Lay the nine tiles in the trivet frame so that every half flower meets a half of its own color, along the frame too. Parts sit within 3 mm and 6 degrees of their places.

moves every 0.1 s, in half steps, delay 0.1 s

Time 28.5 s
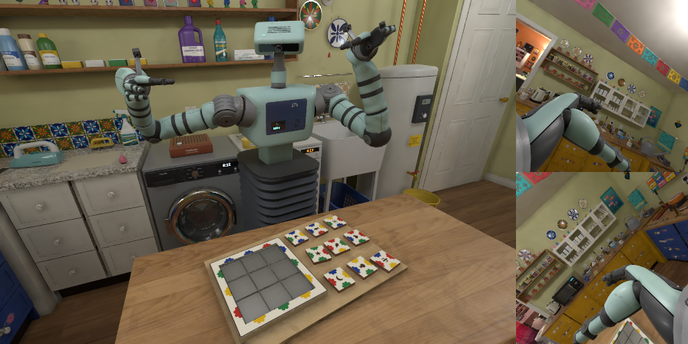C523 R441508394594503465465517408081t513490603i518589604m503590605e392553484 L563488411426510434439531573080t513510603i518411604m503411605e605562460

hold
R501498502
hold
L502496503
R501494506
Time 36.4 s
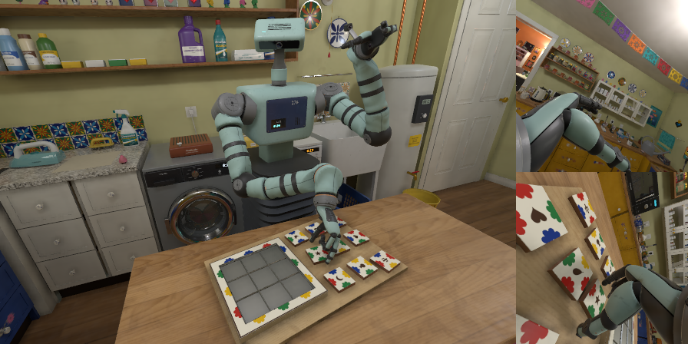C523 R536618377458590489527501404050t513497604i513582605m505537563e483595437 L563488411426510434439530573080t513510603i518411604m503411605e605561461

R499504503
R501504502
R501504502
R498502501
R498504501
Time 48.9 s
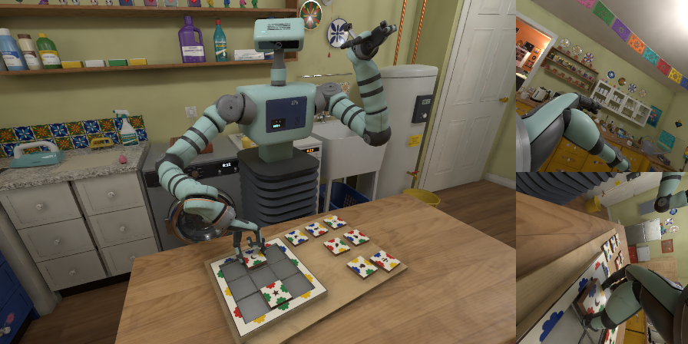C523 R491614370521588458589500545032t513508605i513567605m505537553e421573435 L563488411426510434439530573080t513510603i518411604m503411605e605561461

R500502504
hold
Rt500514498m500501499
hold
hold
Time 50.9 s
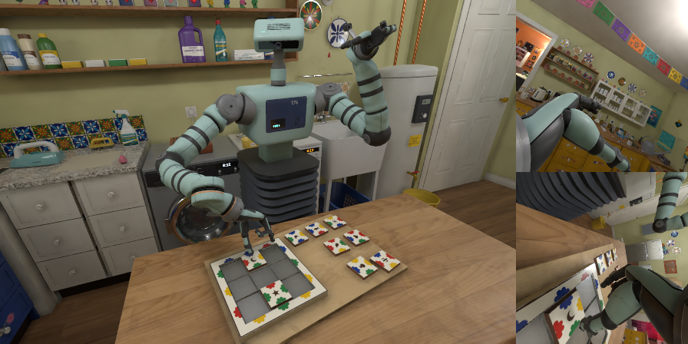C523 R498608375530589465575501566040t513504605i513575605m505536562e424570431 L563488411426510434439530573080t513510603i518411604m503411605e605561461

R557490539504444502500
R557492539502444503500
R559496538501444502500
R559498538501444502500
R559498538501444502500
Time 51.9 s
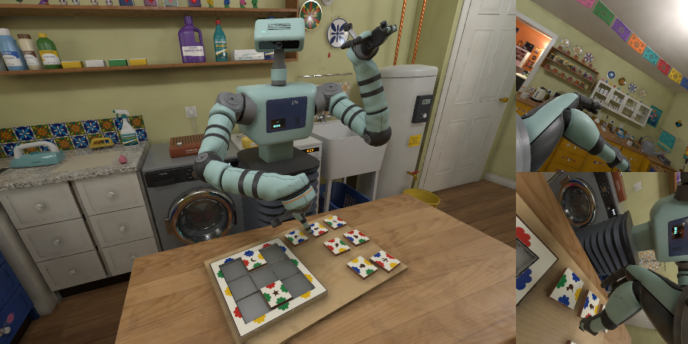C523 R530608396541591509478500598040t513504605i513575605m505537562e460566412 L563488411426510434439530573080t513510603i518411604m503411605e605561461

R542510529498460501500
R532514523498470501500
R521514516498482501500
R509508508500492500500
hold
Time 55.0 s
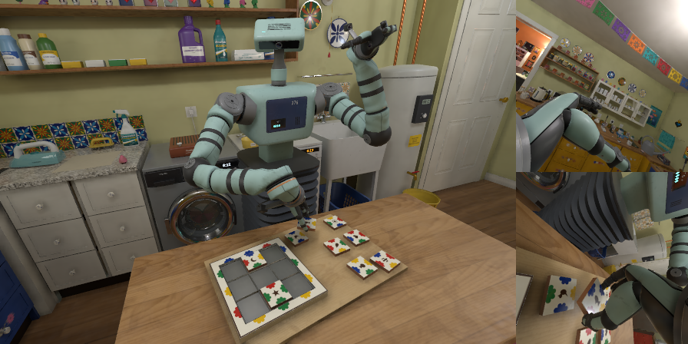C523 R529607395537591484534502594031t513509604i513568605m505537554e450572417 L563488411426510434439530573080t513510603i518411604m503411605e605561461

R480494489500560500500
R479496487500562500500
R479494487498562501500
R480494489498560501500e466510526
R481496488497558499500
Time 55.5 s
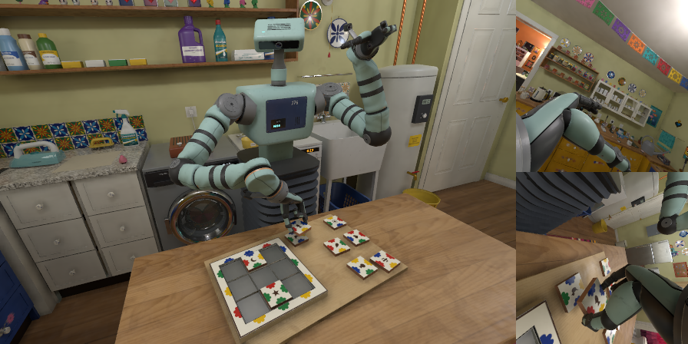C523 R523606390521591465580504559031t513509604i513568605m505537553e436574425 L563488411426510434439530573080t513510603i518411604m503411605e605561461

R480498486498560501500
R480496486500560500500
R481498488500560500500
R480498486499562503500e502518512
R482498485499562503500e511524512
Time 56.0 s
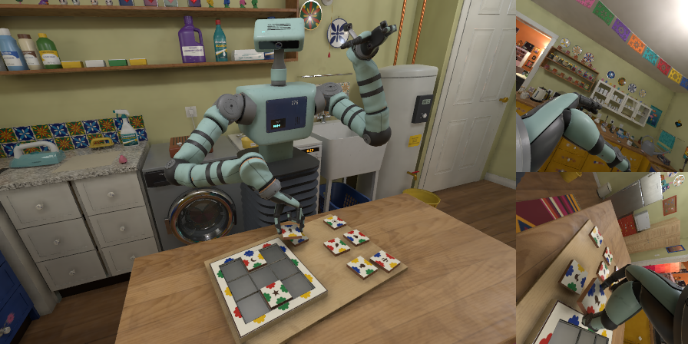C523 R516607385499591459600504506031t513509604i513568605m505537553e430576430 L563488411426510434439530573080t513510603i518411604m503411605e605561461

R482498485498562501500e517522509
R481500483499560503500e521522504
R481502483499560503500
R481502483499562503500
R480502481501562502500
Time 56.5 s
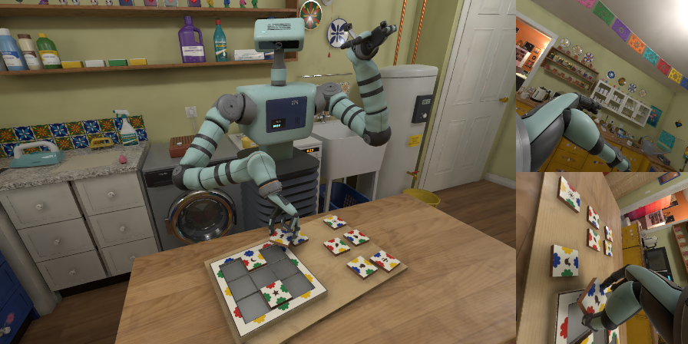C523 R510607380475591467586505450031t513509604i513568605m505537553e434582432 L563488411426510434439530573080t513510603i518411604m503411605e605561461

R480504481501562502500
R482504485499554503500
R485504490499544503500
R489508493501534502500
R493510495501524502500
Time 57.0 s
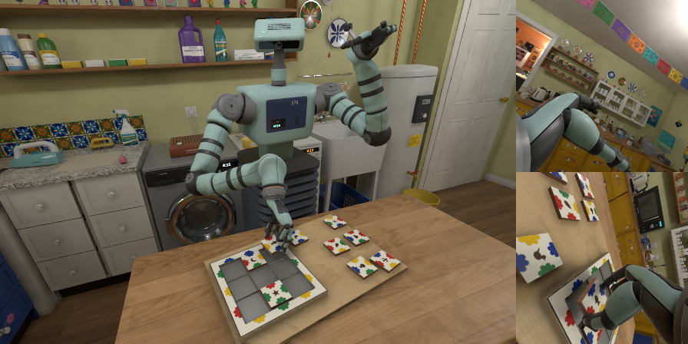C523 R505609376463591484552506415031t513509604i513568605m505537553e444588433 L563488411426510434439530573080t513510603i518411604m503411605e605561461

hold
hold
hold
R500504500501500502500
R500512500
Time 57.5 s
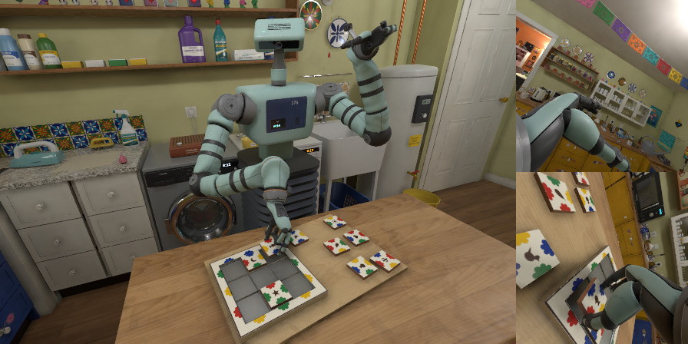C523 R504611375461591487545507411031t513509604i513568605m505537553e447590433 L563488411426510434439530573080t513510603i518411604m503411605e605561461

R499516503
R499514503
R501508502
R501502502
hold
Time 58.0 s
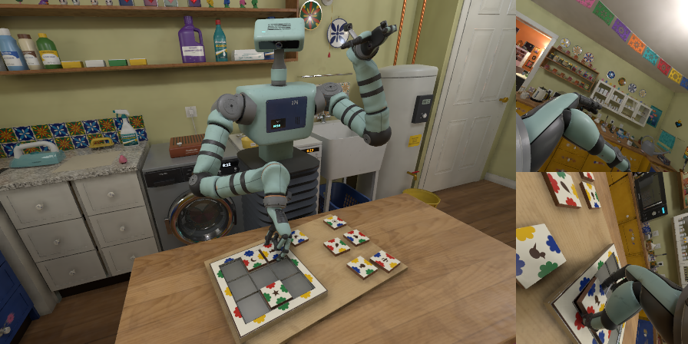C523 R504615375460591487545507411031t513509604i513568605m505537553e446590434 L563488411426510434439530573080t513510603i518411604m503411605e605561461

hold
Rt501511499i500489499m500501499
R499496503t500504500i500496500m500501500
Rt500499500i500501500m500499500
Rt500499500i501501500m500499501
Rt500498500i501502500
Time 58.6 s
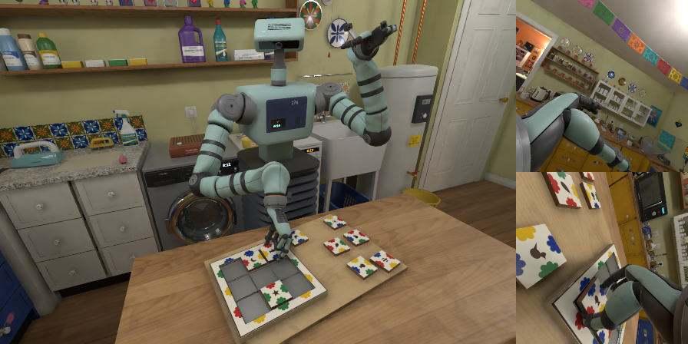C523 R504615375461591487545507411033t513508604i513569605m505538553e446590434 L563488411426510434439530573080t513510603i518411604m503411605e605561461

Rt500498500i501502500
Rt500495500i500505500m500500501
Rt500497500i500506500m500500505
Ri500504500
R501494502i500501500m500500505
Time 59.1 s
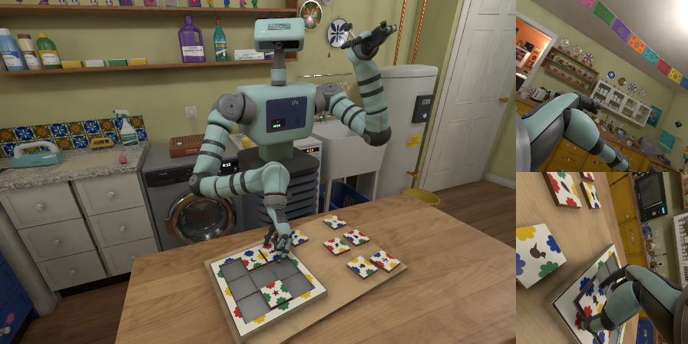C523 R504615375461591488545507411039t513504604i513574605m505537555e446590434 L563488411426510434439530573080t513510603i518411604m503411605e605561461

R501482502m500500504
R504470502499502498500m500500504
R520462507503502489500
R542462508509502479500i499499500
R563472510515504466500
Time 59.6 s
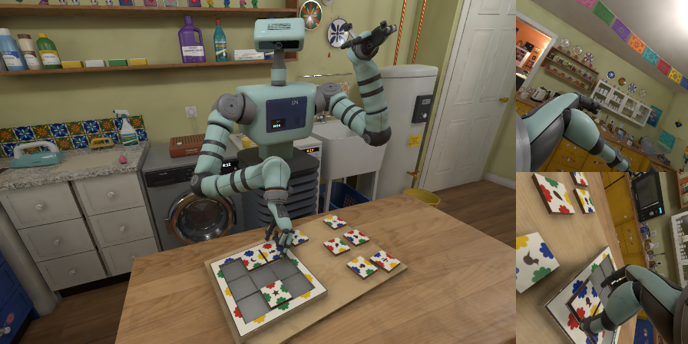C523 R506610376464593489545506411040t513503604i513576605m505536562e449590433 L563488411426510434439530573080t513510603i518411604m503411605e605561461

R579482513516506456500
R582490515517506453500
R585496516517506453500
R585502516518504451500
R582508515516504452500
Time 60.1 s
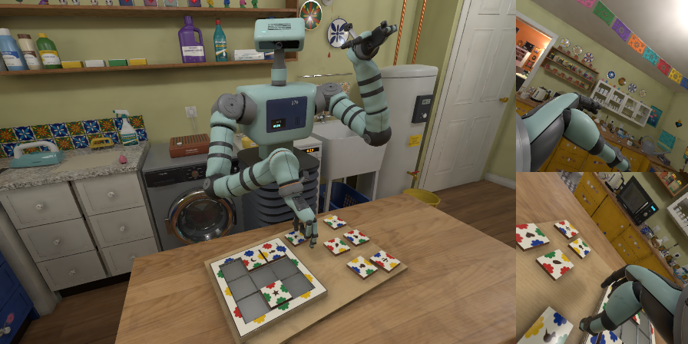C523 R528606379501600505542504409040t513503604i512575605m505537562e460593433 L563488411426510434439530573080t513510603i518411604m503411605e605561461

R572514514515504457500
R560518512511502464500
R543520507507502473500
R526522506503502482500
R512514505
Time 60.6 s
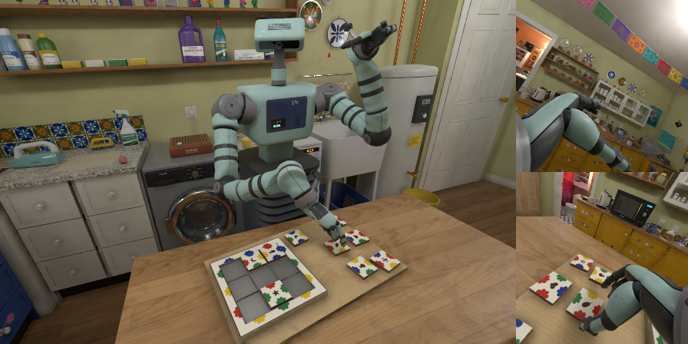C523 R547611382537591517540501409040t513503604i512575605m505537562e467598438 L563488411426510434439530573080t513510603i518411604m503411605e605561461

hold
hold
hold
R499510503
R499522503
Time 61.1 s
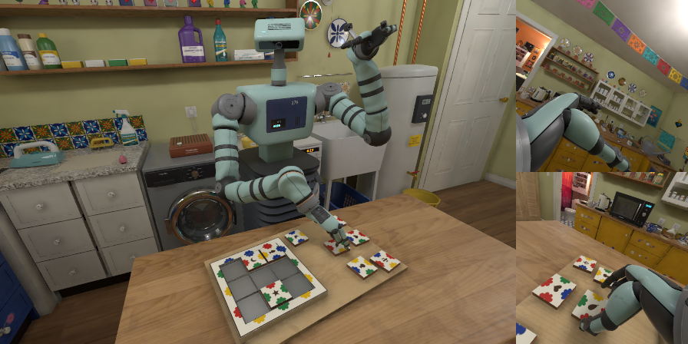C523 R549613382540590517540500408040t513503604i512575605m505537562e467599440 L563488411426510434439530573080t513510603i518411604m503411605e605561461

R499524503
R499518503t499503500i500497500
R501508502t499505500i500495500
R501502502t500505500i501495500
Rt500504500i500495500
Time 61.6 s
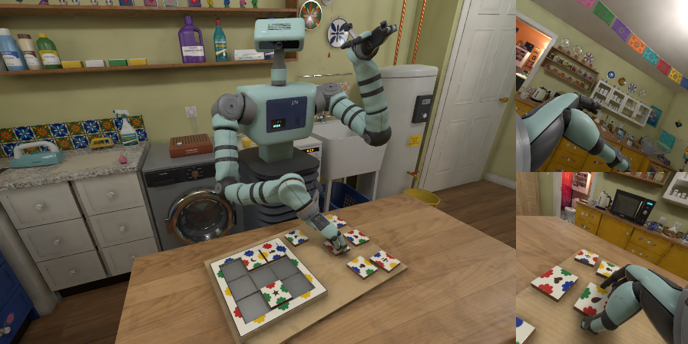C523 R549618382540590517540500408035t512506604i512572605m505537562e467600442 L563488411426510434439530573080t513510603i518411604m503411605e605561461

Rt500504500i500495500
Rt500501500i500498500
Rt501506500i501493500m500500499
Rt501512499i501488499m500500497
Rt501514499i501486499
R499494503t501515498i501485498m500500497
R499482503m500500497
R497466499
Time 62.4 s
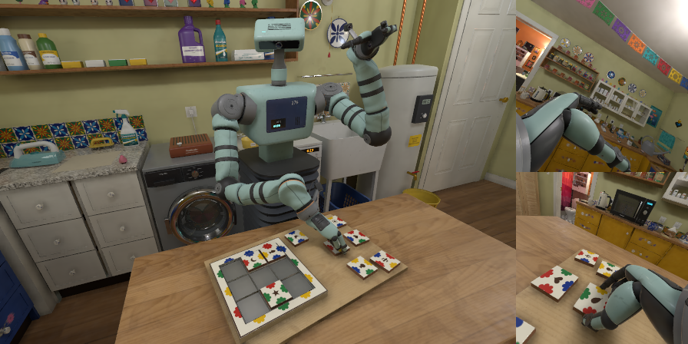C523 R549618383540590517540500408031t513509604i513568605m505537559e467600442 L563488411426510434439530573080t513510603i518411604m503411605e605561461

R484458488500498500500m500500497
R466456476
R445462460499498498500
R427468445t500515499m500500498
R417476439497498499500
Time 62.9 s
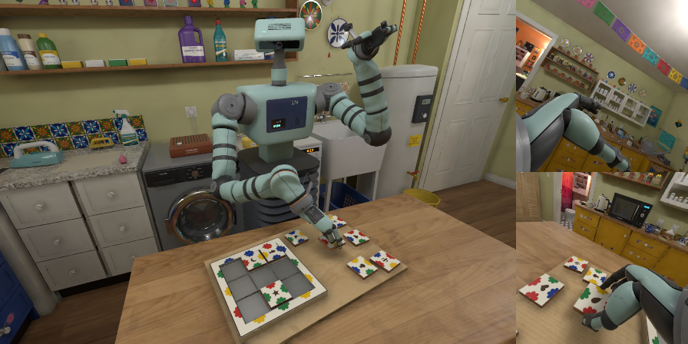C523 R542609377540590517541499409031t513509604i513568605m505537556e463596437 L564488411426510434439530573080t513510603i518411604m503411605e605561461

R416484437496498498500
R416490437497498499500m500501498
R416492437497498499500
R418496436496500500500
R419498438496500500500
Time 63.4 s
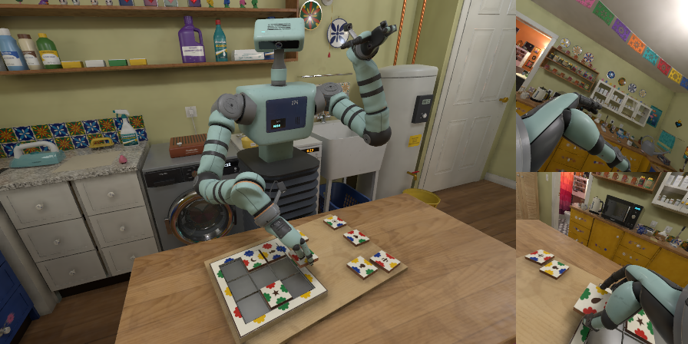C523 R519606359541590516543497410031t512509605i512568605m505537553e450589431 L563488411426510434439530573080t513510603i518411604m503411605e605561461

R419502438497498499500
R420504440497498499500
R428506447497500499500
R441510458497500499500
R458512471
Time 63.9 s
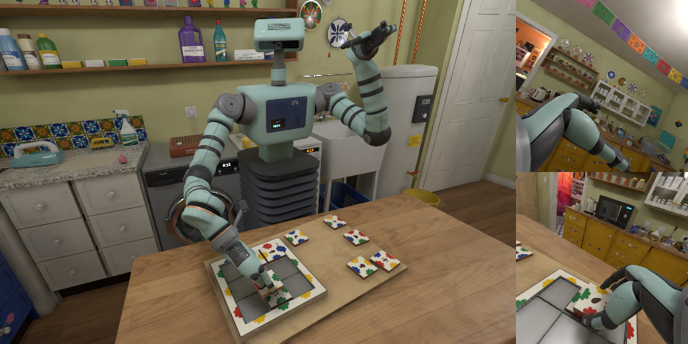C523 R497608342542589515544494410032t512509605i512568605m505538553e446581425 L563488411426510434439530573080t513510603i518411604m503411605e605561461

R474512483497500502500
R489506493
R498500501
hold
hold
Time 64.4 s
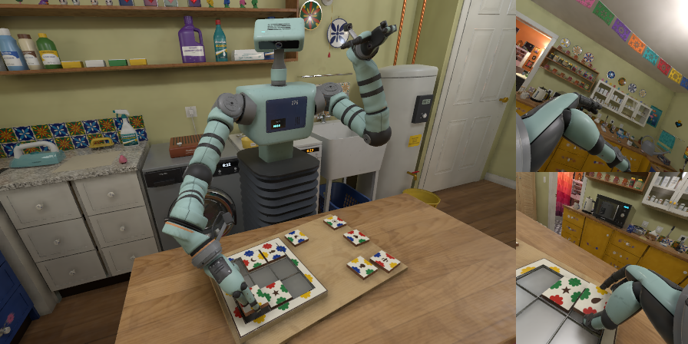C523 R490611337542590514545493411032t512509605i512568605m505538553e447578423 L563488411426510434439530573080t513510603i518411604m503411605e605561461

hold
hold
R502504503
R500510504502502499500
R500514504
R502514503
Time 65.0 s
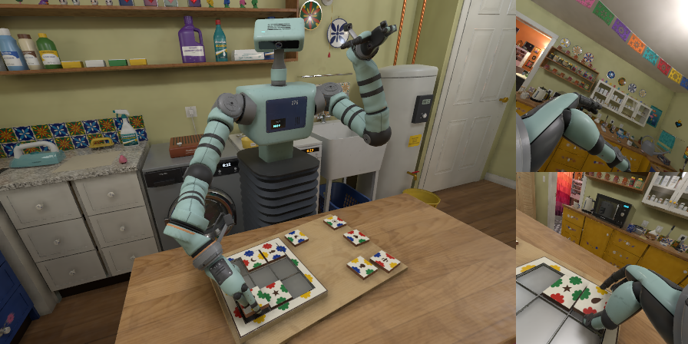C523 R490612337542590514544493410032t512509605i512568605m505538553e447579423 L563488411426510434439530573080t513510603i518411604m503411605e605561461

R501508502
hold
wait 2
R502498503
Rt501507500i501493500
R500494504t499500500i500500501
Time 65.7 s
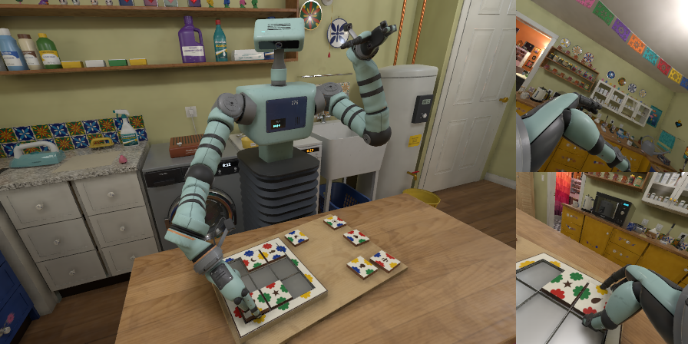C523 R490615337542589514544494410032t512509605i513568605m505538553e448579423 L563488411426510434439530573080t513510603i518411604m503411605e605561461

Rt500499500i500501500
Rt500498500i500501500
Rt500498500i500502499
Rt500497500i500503500
Rt500496500i500505500m500499504
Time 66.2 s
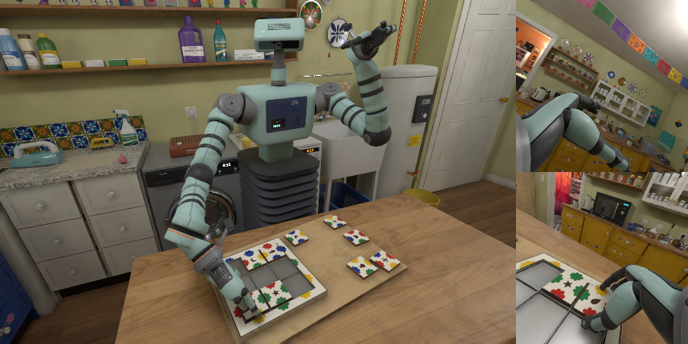C523 R490615337542589514544494410036t512506605i513571605m505538553e448580423 L563488411426510434439530573080t513510603i518411604m503411605e605561461

Rt500497500m500500505
R501494502t501499500m500500505
R501482502m500500505
R506468506498498501500m500500504
R522464518497488506500m500499504
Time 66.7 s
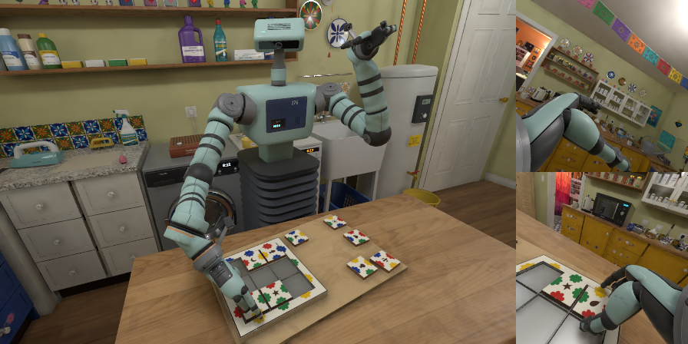C523 R491613337542590514544493410040t513503605i513575606m505537559e448579423 L563488411426510434439530573080t513510603i518411604m503411605e605561461

R541466532494478513500e511502499
R563472547489466518500
R580478556487458521500
R586484562483456523500
R584488563481454520500
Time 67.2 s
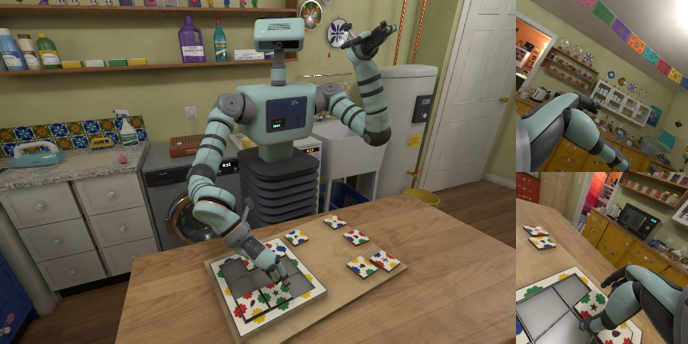C523 R505606348524596514568494427040t513503605i513575606m505536562e450580423 L563488411426510434439530573080t513510603i518411604m503411605e605561461

R584492563480454518500
R584494563479454516500
R584496563477454516500
R585498564475452512500
R582498564475452509500e542514506
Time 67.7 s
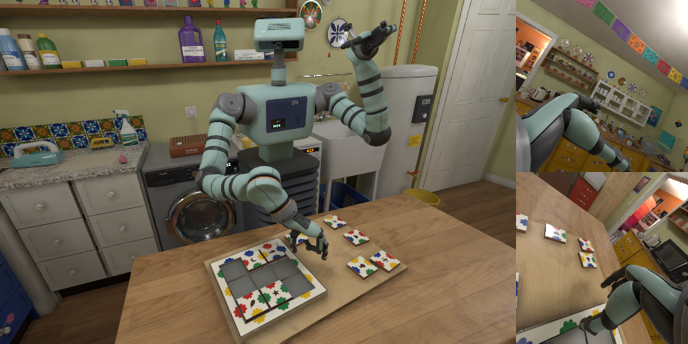C523 R527606364503600499593496463040t513503605i513575606m505536562e457582423 L563488411426510434439530573080t513510603i518411604m503411605e605561461

R581500565474454508500
R581502565473454506500
R580504563473454501500
R577506562472454500500
R574510561474456499500
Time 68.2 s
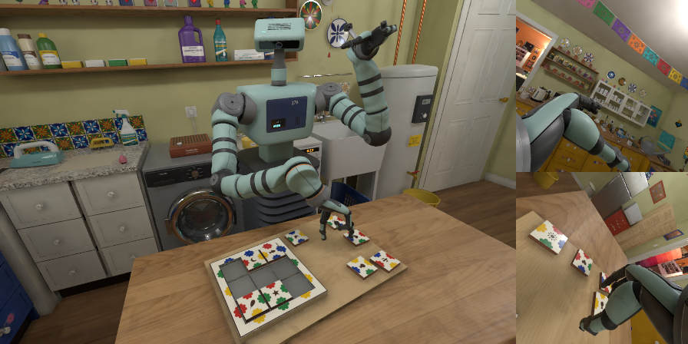C523 R550607380504596474600498508040t513503605i513575606m505536562e467586425 L563488411426510434439530573080t513510603i518411604m503411605e605561461

R566512555477460497500
R554514545481466495500e530516517
R539516533485476495500
R525516523491484496500
R511508512
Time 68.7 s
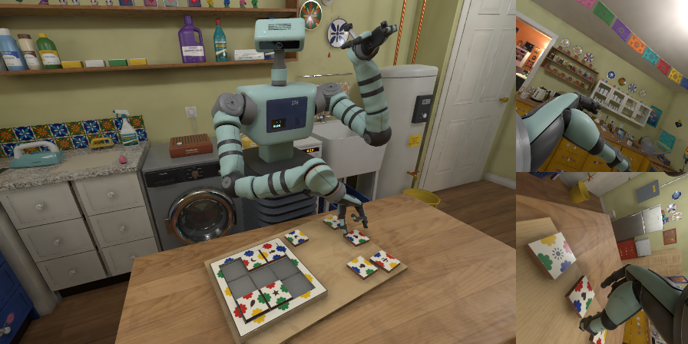C523 R565611391517590459592500538040t513503605i513575606m505536562e475590429 L564488411426510434439530573080t513510603i518411604m503411605e605561461

hold
hold
hold
R498510501
R498524501
R499524503
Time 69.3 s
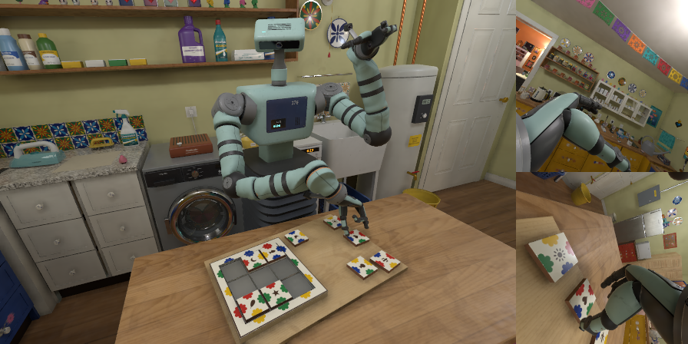C523 R566613392518589459592500540040t513503605i513575606m505536562e476591430 L563488411426510434439530573080t513510603i518411604m503411605e605561461

R499518503t500502500i500499500
R498510501t500504500i500496500
R498504501
Rt500504500i500496500
Rt500503500i500496500
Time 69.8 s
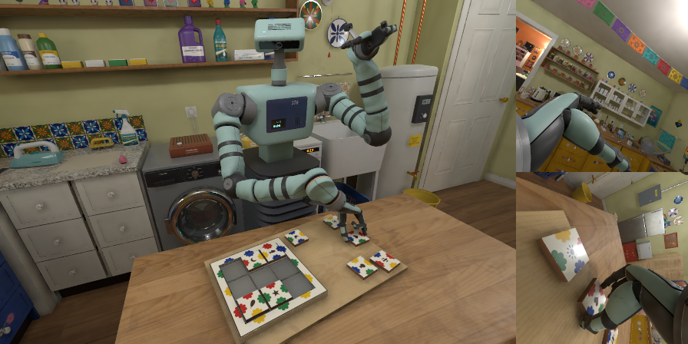C523 R566618392518589459592500540035t513506605i513572606m505536562e475592432 L563488411426510434439530573080t513510603i518411604m503411605e605561461

Rt500503500i500496500
Rt500499500i500501500
Rt500504500i501496500m500500499
Rt500510499i501490499m500500498
R499494503t500514499i501486499m500500497
R499480503m500500497
R496466500t501515498i501485498m500500497
R481460495500510500500m500500497
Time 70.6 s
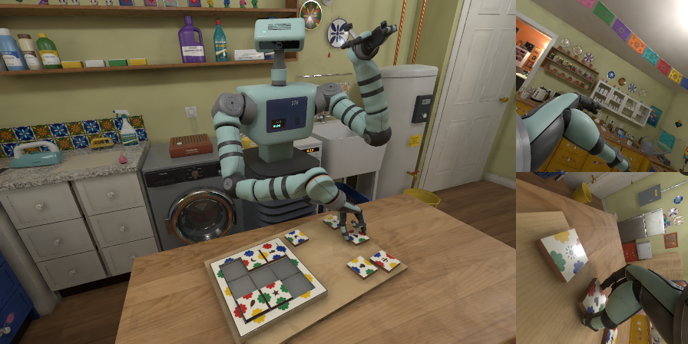C523 R566617392518589459592500540031t513509605i513569606m505536559e475592431 L563488411426510434439530573080t513510603i518411604m503411605e605561461

R459458489500520500500
R435464482498532501500m500500497e462506506
R419472475499542503500e454512512
R410480471499546503500e451512514
R408486472499548503500m500501498e452510516
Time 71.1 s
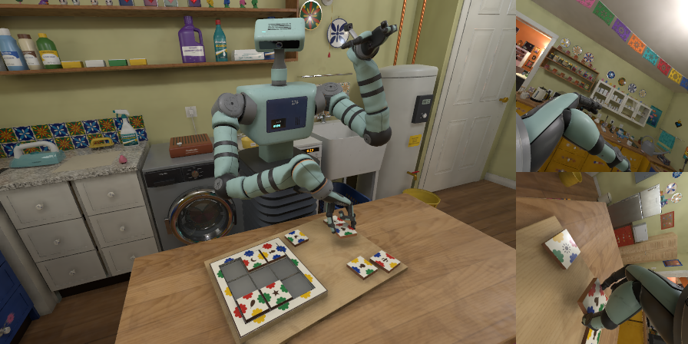C523 R553608387507589456598501518031t513509604i513569605m505536555e467592432 L563488411426510434439530573080t513510603i518411604m503411605e605561461

R410490471501548502500e457508518
R409492469501548502500e463508519
R409494469500548504500e466508517
R410494471500546504500e470506517
R410496471499548503500
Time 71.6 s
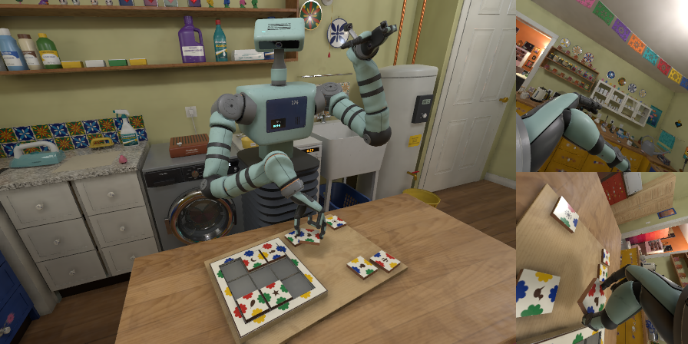C523 R527606379486590458596502474031t513509604i513569605m505537553e454595437 L563488411426510434439530573080t513510603i518411604m503411605e605561461

R409498469499548503500
R409502469502548503500
R409502469502548503500
R409504469500548504500
R409506469502546503500
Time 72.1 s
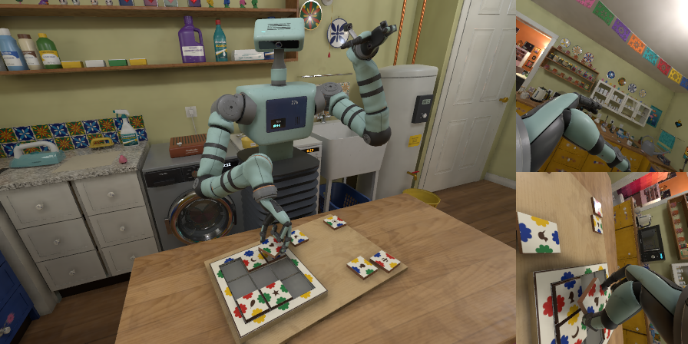C523 R501606370468590469576505435031t513509604i513569605m505537553e447596441 L563488411426510434439530573080t513510603i518411604m503411605e605561461

R421510474501542502500
R433510479499536503500
R450512485499526503500
R469514490501516502500
R486508496501508502500
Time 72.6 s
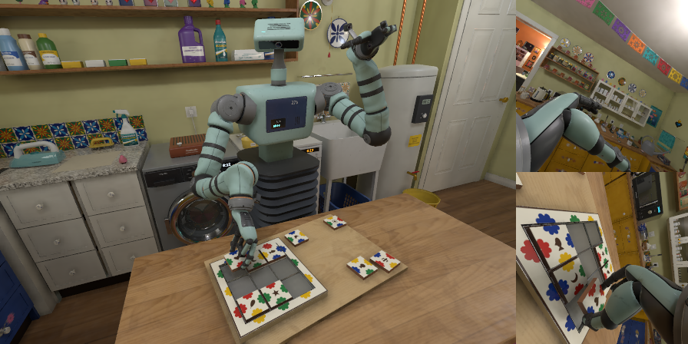C523 R481609363458589483548506413031t513509604i513569605m505537553e445596443 L563488411426510434439530573080t513510603i518411604m503411605e605561461

hold
hold
hold
hold
R499504503
R499512503
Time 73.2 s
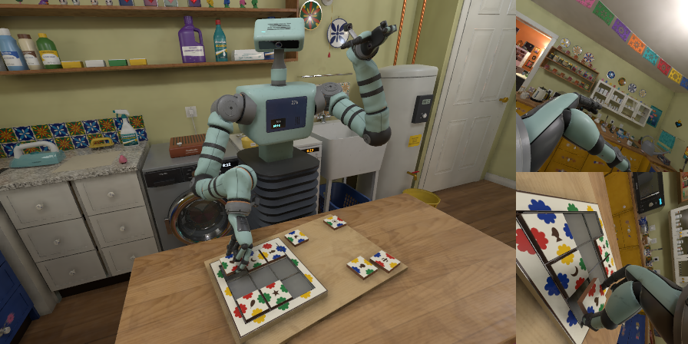C523 R479611363457589485545507411031t513509604i513569605m505537553e445596443 L563488411426510434439530573080t513510603i518411604m503411605e605561461

R499514503
R501512502
R501508502
R501502502
hold
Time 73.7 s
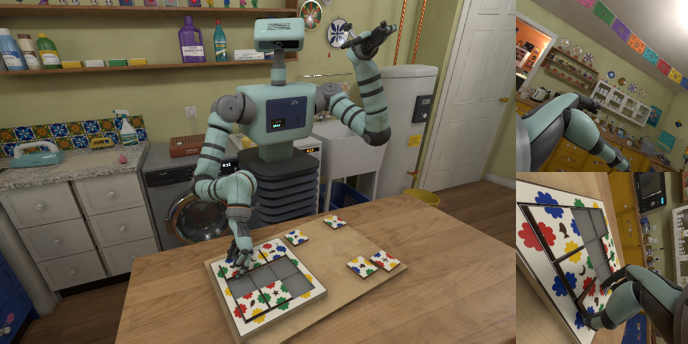C523 R478615363457589485545507411031t513509604i513569605m505537553e444597444 L563488411426510434439530573080t513510603i518411604m503411605e605561461

hold
Rt500507500i500493500
Rt499500500i500499500
R501494502t500499500i500501500
Rt500499500i500502500
Rt500498500i500502500
Rt500497500i500502500
